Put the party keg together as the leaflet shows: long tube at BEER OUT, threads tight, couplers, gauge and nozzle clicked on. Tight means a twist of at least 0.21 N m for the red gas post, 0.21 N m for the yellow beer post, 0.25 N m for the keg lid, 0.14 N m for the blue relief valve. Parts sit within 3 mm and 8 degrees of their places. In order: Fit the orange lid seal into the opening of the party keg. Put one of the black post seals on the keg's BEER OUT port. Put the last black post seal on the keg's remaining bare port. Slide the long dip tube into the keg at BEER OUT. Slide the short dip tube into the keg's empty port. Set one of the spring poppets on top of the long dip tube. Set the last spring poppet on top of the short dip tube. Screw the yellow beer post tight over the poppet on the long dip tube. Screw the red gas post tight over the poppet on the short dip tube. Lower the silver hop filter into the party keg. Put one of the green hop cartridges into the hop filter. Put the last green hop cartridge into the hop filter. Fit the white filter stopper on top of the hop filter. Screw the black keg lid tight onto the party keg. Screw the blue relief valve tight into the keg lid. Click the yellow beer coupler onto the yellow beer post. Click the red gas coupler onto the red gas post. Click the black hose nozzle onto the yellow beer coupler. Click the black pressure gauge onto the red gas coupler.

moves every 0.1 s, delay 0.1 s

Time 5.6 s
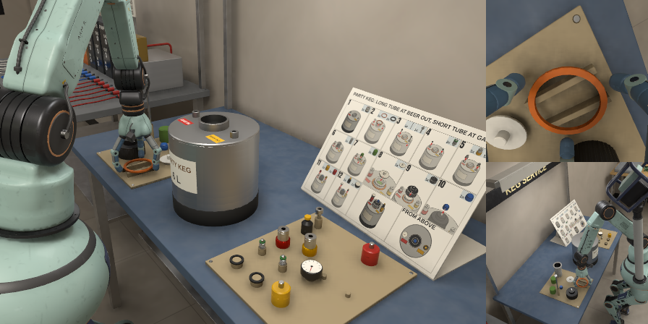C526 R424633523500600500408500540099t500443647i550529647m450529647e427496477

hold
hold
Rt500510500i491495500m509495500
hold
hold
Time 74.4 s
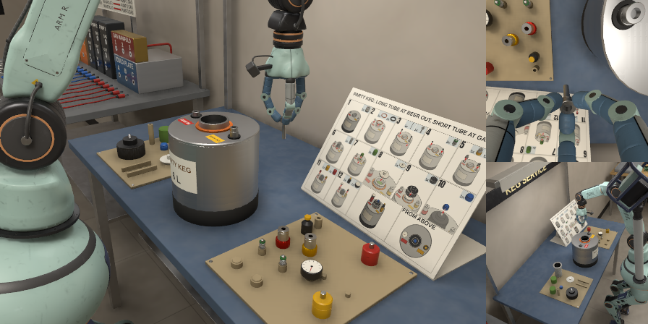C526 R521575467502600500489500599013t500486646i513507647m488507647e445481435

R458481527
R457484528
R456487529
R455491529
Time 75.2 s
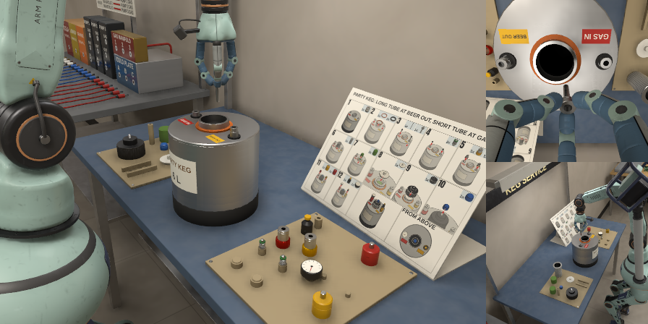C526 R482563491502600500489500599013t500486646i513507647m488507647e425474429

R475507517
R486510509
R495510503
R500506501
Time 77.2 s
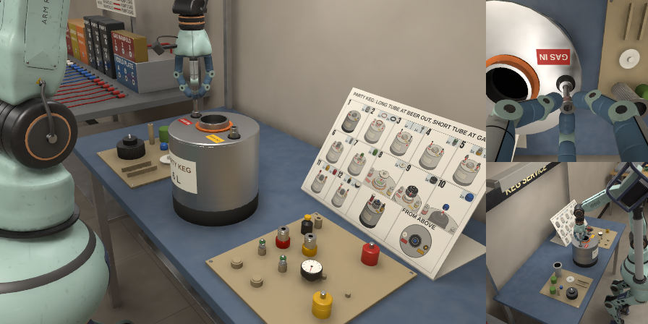C526 R470573499501600501489500599013t500486646i513507647m488507647e426475432

R500504500
R500509499
R500513499
R500515500
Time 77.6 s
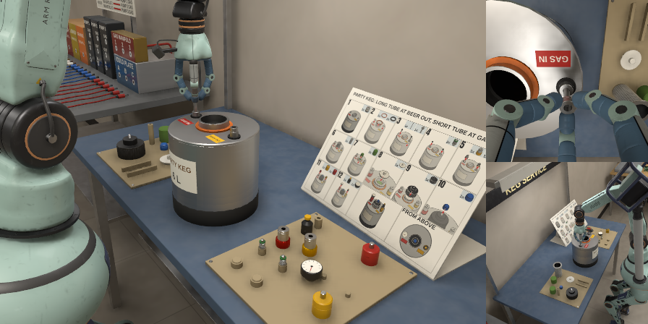C526 R470576499501600500489500599013t500486646i513507647m488507647e427475433

R500513499
R500510499
R500507500
R500505500
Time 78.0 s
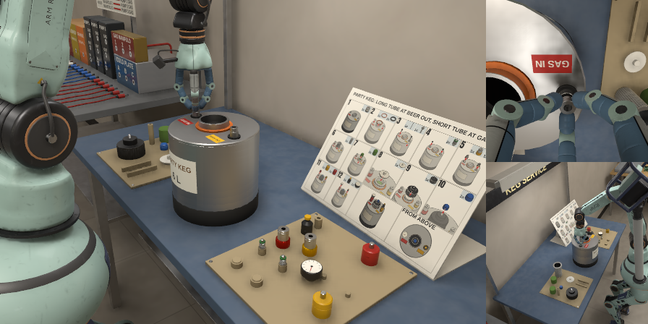C526 R470581499501600500489500599013t500486646i513507647m488507647e428476435

R500503499
hold
R500500500
hold
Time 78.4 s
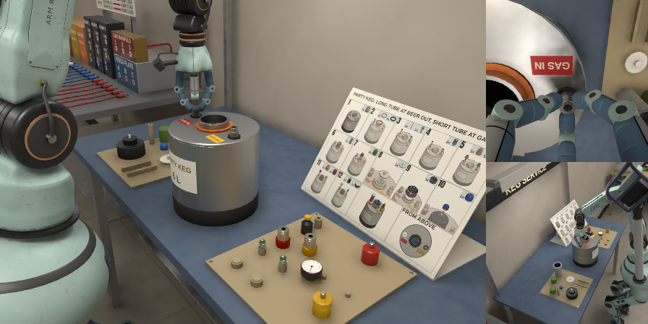C526 R470582498501600501489500599013t500486646i513507647m488507647e429476435

Rt500500501i499499500m501500500
Rt500501500i499500500m501500500
R500499500t500499500i501501500m499500500
Rt500497499i502502499m498501499
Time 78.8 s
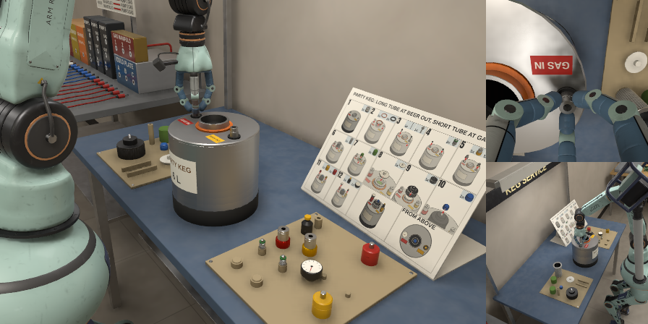C526 R470582498501600501489500599015t500485647i514508648m487508648e429476435

R500499500t500495499i504503499m496502499
R500498500t500494499i505503499m495503499
R500497500t500497500i503502500
R500493500m498501500
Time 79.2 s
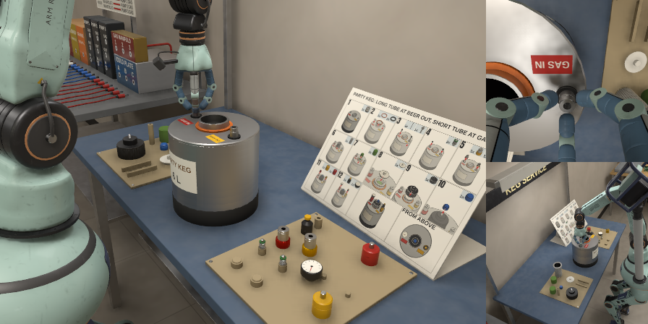C526 R470581498501600501489500599024t500480646i518510647m483510646e428476435

R501488498
R506485490
R512484480
R519487468
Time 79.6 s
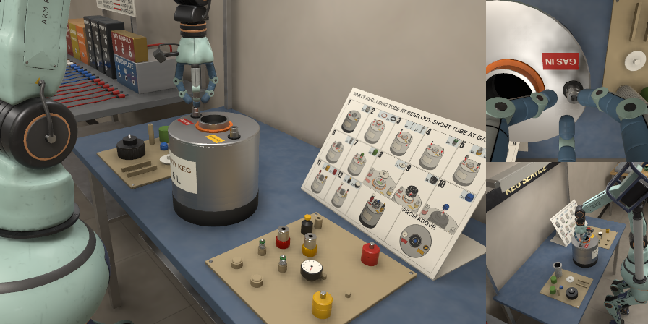C526 R473575494501600501489499599026t500479646i518511647m482510647e426474431

R524491459
R526495456
R527499454
R527502454
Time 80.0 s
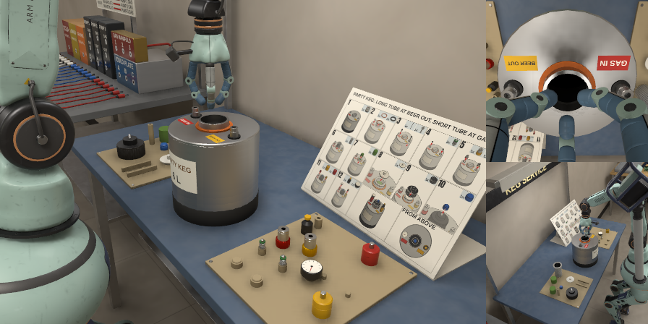C526 R483572478500600501489499599026t500479646i518511647m482510647e423473426

R527504454
R527507454
R526510455
R526513455500500500500
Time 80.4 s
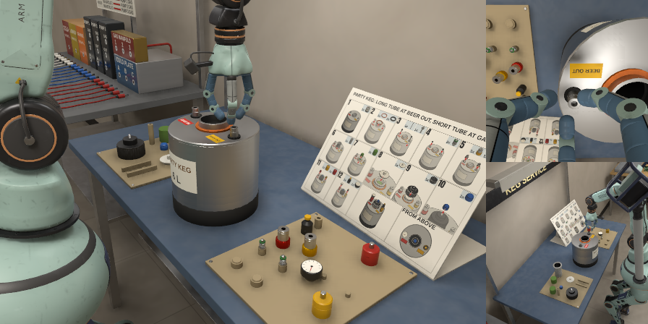C526 R495574458500600501489499599026t500479646i518511647m482510647e423473426

R527516455
R527520456
R525523458
R523527460
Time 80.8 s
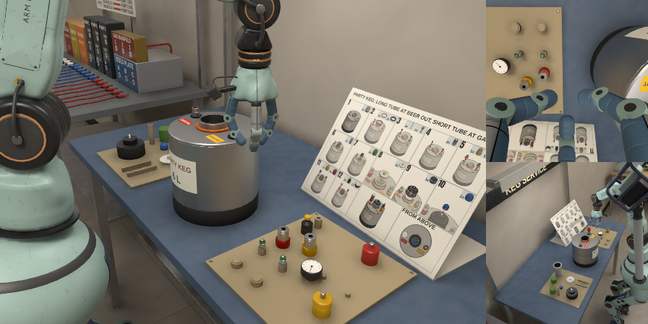C526 R506582438500600502489498599026t500479646i518511647m482510647e431475427

R522531462
R521535465
R519540468
R515545475
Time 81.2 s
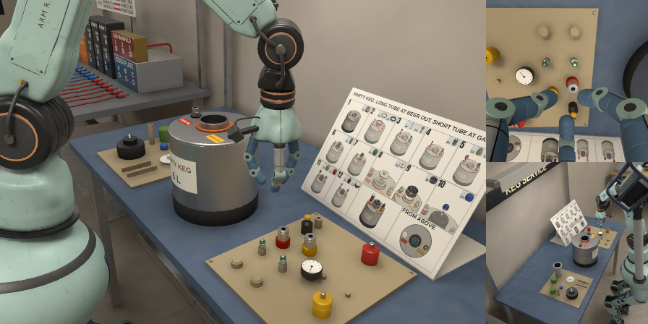C526 R516596422500600502488498599026t500479646i518511647m482510647e445479425

R511548480
R507547487
R504545492
R502534496
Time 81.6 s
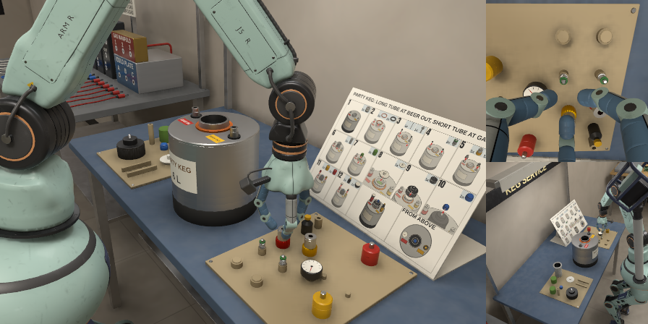C526 R521618414500600501488499599026t500479646i518511647m482510647e464490422

R500520499
R499509501
hold
hold
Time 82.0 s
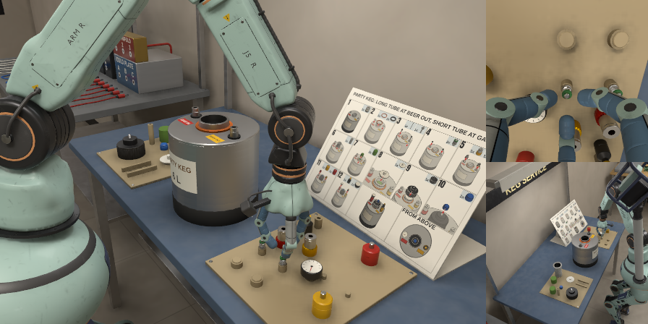C526 R521624414500600501489499599026t500479646i518511647m482510647e468493422

R500500500
R500501500i498499499m501500499
R500505500i499499500m501500500
R500510499
R500513499
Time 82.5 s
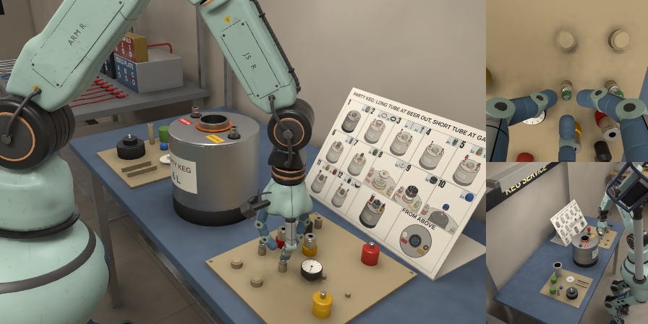C526 R521625414500600501489499599025t500479646i517510646m482510646e468493422

R500513500
R500511500
R500509500
hold
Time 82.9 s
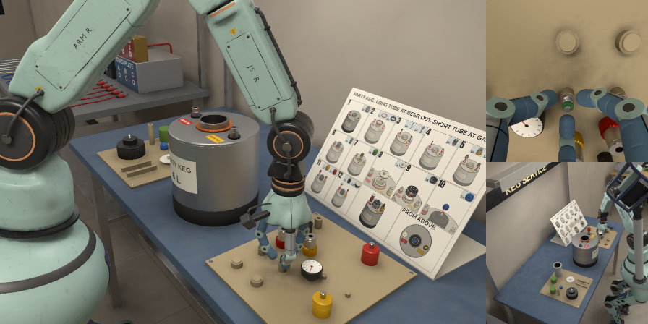C526 R521631414500600501488499599025t500479646i517510647m482510647e472496422

hold
R500500500
hold
Rt500506501i495497501m505497501
hold
Rt500507500i495497500
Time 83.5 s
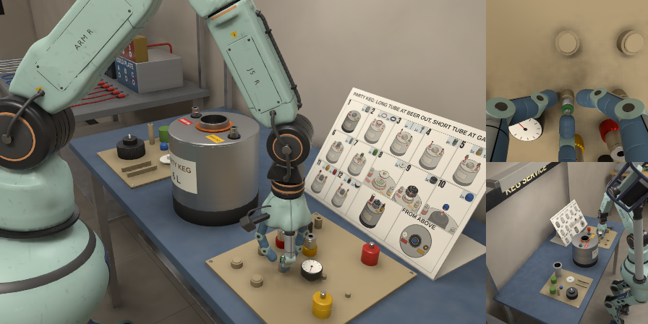C526 R521631414500600501488499599023t500481647i517510647m483510647e473497422

Rt500505500i495497499m505497499
Ri497498499
hold
Rt500502499i497498499m504497499
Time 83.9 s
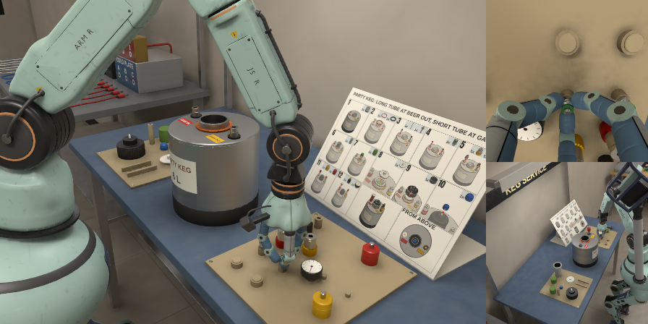C526 R521631414500600501489499599011t500487647i512507647m488507647e473497422

Rt500503498i495497498m506497498
Rt500503497i494497497m507496497
Rt500504497i493497496m508495496
Ri492497496
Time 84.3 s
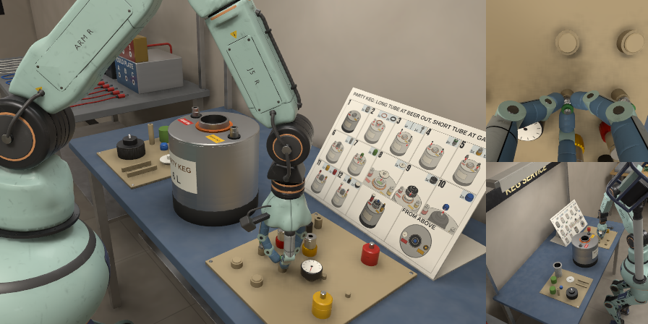C526 R521631414500600501489499599009t500488647i511506647m489506648e472497422

Rt500505498i492497496m507496496
hold
R500499500
R500494500
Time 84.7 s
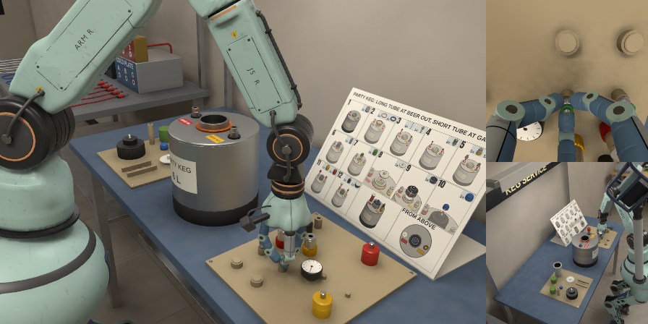C526 R521631414500600501488499599009t500488646i511506647m489506647e473497422

R500488501
R498477504
R496468509
R492461517
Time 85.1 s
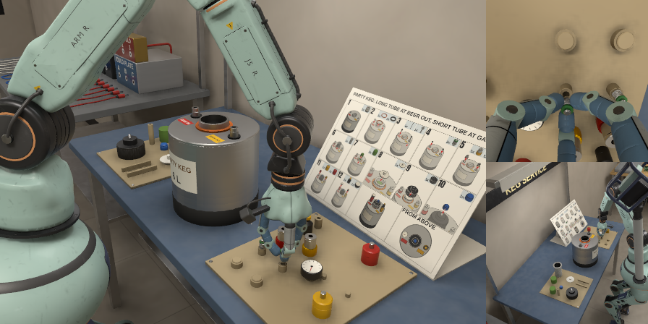C526 R521626415500600501489499599009t500488646i511506647m489506647e469493422

R488457524
R485458528
R484459531
R484461534
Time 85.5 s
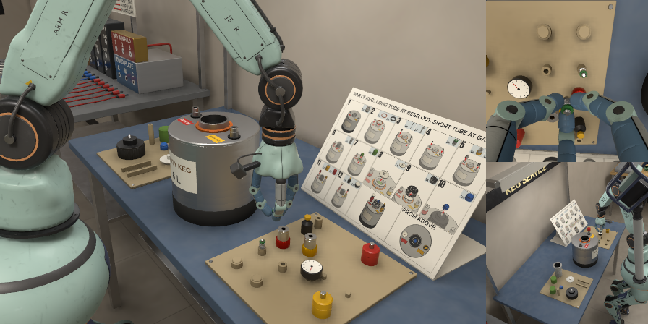C526 R516608424501600501489499599009t500488646i511506647m489506647e454484426

R484463535
R483464535
R482465536
R482466537
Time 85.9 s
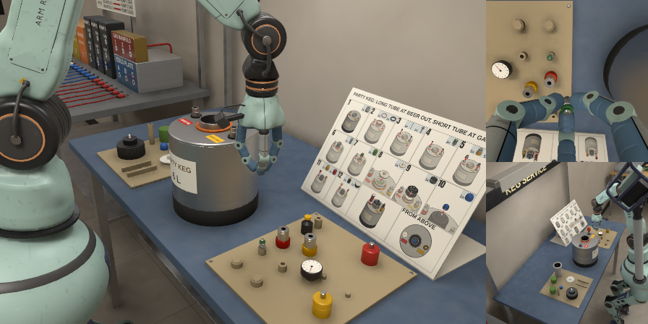C526 R508591439501600501489500599009t500488646i511506647m489506647e438477428

R482467537
R483469537
R483473536500500501500
R486482530
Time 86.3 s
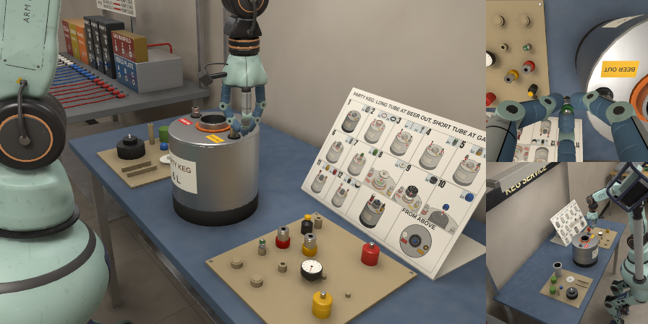C526 R500576455501600500489500599009t500488646i511506647m489506647e427474427

R490491521
R495500511
R499507504
R500507501
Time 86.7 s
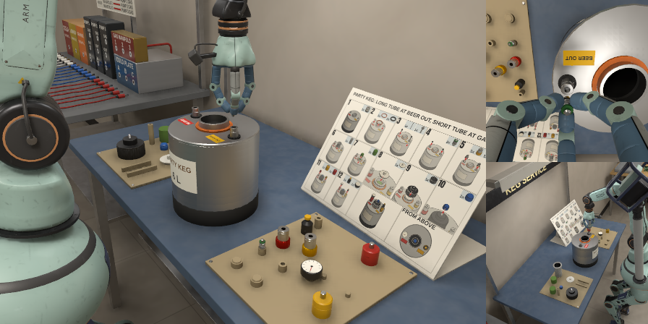C526 R495571465501600500489500599009t500488646i511506647m489506647e425474427

hold
hold
hold
R501504500
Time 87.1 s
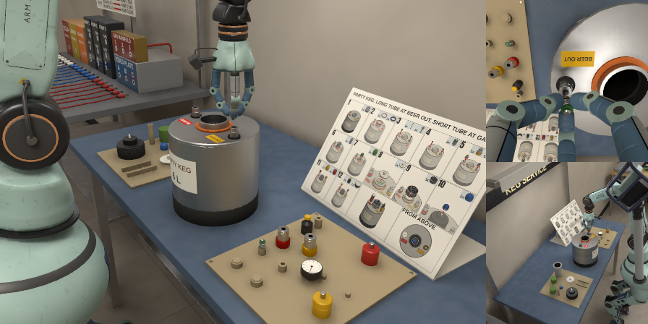C526 R495573465500600501489500599009t500488646i511506647m489506647e425474427

R501509500
R501510500
R500509499
R500508500
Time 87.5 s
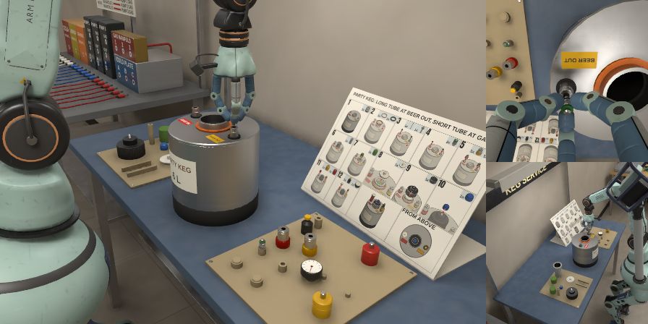C526 R495576465500600501489500599009t500488646i511506647m489506647e427474428

R500507500
hold
hold
R500500500
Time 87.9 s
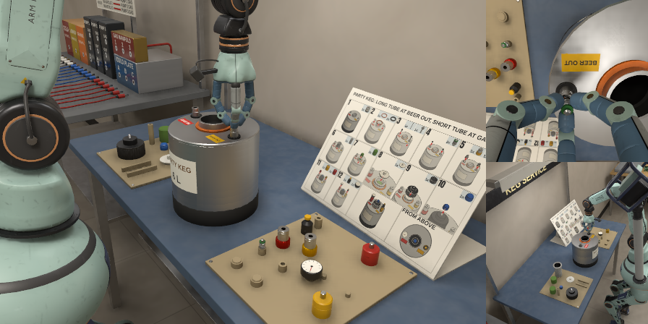C526 R495579465500600501489499599009t500488646i511506647m489506647e428474429

hold
Rt500500501i499500500m501500500
Rt500501500i499500500
R500499500t500499500i501501500m499500500
Rt500497499i502501499m498501499
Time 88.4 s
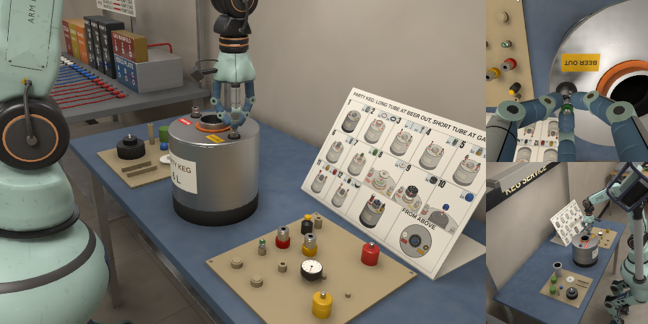C526 R495579465500600501489499599011t500487647i511507647m488506648e428474429

R500499500t500495499i504502499m496502499
R500498500t500493499i506504499m493504499
R500497500t500495500i505503500m495504500
R500492500m497502500
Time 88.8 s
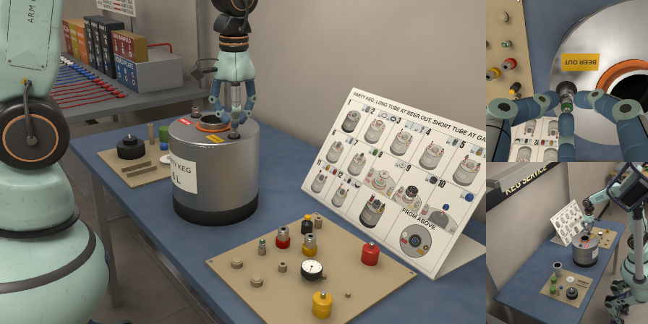C526 R495578465500600501489499599021t500481646i516509646m483509647e428474428

R501487500m500501500
R502485497
R503487491
R508498481500499500500
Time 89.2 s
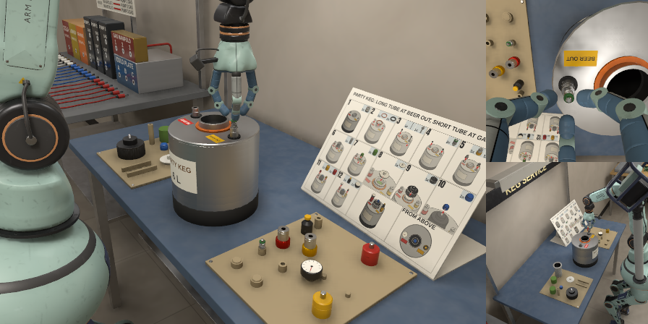C526 R496572464500600501489499599025t500480646i518510646m482510647e426474427

R512512472500497500500
R514524465500492500500
R514531464500486499500
R514536465500481499500
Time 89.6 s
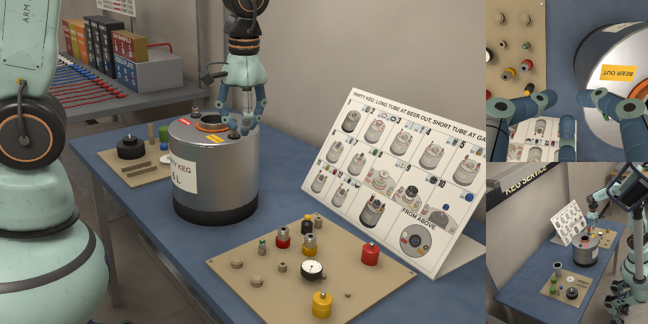C526 R501579451500600501480499598025t500479646i518510646m482511647e428474427

R514539466499478499500
R513542468499476499500
R512543471499476499500
R510545474499478499500
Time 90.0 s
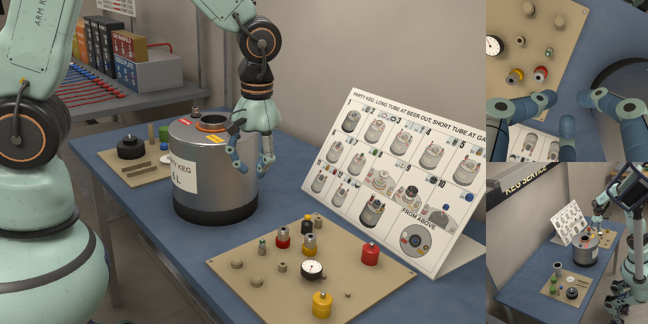C526 R507596437500600501449499586025t500479646i518510646m482511647e439477428

R508547478500481499500
R506546484500486499500
R504543488499491499500
R502532494
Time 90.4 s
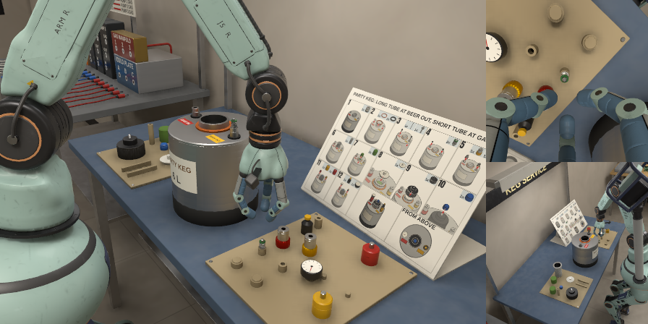C526 R511616428500600501429499571025t500479646i518510646m482511647e455484428

R500520498
R500509500
R500503501500500500500
hold
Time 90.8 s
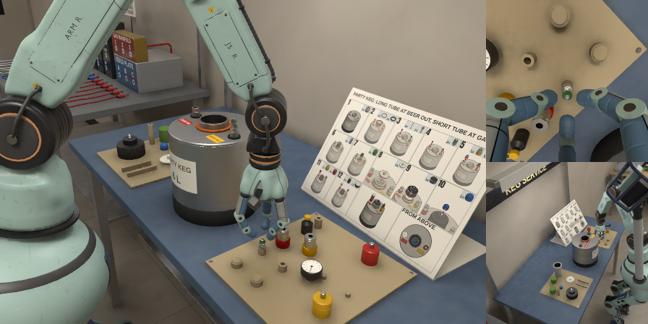C526 R511624427501600501428500569025t500479646i518510646m482511647e462489428

R500500500
R500501500
R500505500
R500509500
R500512500
